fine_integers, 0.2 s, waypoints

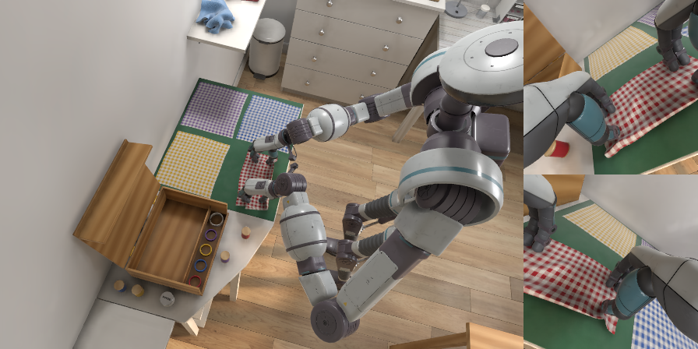R 561 -60 22, 0 0 -100, 100 7 0, 29, tips 21 33 153, 30 83 155, 5 83 155. L 537 122 22, 0 -1 -100, -100 -6 0, 29, tips 21 -33 153, 30 -82 155, 6 -82 154. Base. Camera 440 741 1328, 7 -49 -87, -95 -29 9
56144,-5989,2215,-21469,-22935,-92,2901,2146,3316,15334,3002,8261,15498,546,8252,15471,53710,12210,2189,22897,-21475,122,2852,2125,-3339,15309,2970,-8243,15465,572,-8219,15435,0,0,0

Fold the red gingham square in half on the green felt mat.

56144,-5989,2115,-21470,-22935,-89,2917,2167,3332,15361,3003,8227,15454,561,8276,15455,53633,12262,2079,22900,-21476,124,2845,2139,-3298,15296,2968,-8323,15495,575,-8224,15431,-4,6,0
